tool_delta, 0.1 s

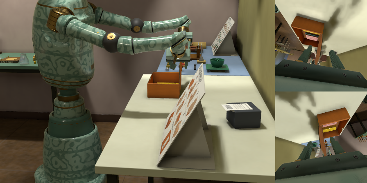R 191 417 1773, 10 68 72, -99 -1 14, 60. L 254 418 2162, -11 69 -71, 99 1 -15, 60. Base. Camera 610, -1 29 96, 100 2 0

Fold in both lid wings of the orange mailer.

R501500530501500500498 L499500531499500500498 B500500500
